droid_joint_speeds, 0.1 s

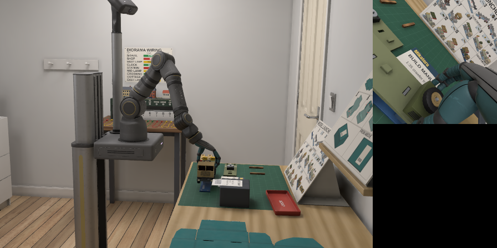R joints 8 29 -31 124 -84 -35 59, 430 -182 90, 1 1 -100, 100 4 1, 63, tips 12 1 104, 18 76 106, 3 76 106. Torso joints 585. Base. Camera 529 -1930 566, -11 98 -17, 99 11 1

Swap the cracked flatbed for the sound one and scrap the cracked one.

[-0.06, -0.18, -0.05, 0.03, -0.24, 0.05, 0.22, 0.22, 0.000, 0.000, 0.000, 0.000, 0.000, 0.000, 0.000, 0.000, 0.000, 0.000, 0.000, 0.000, 0.00]
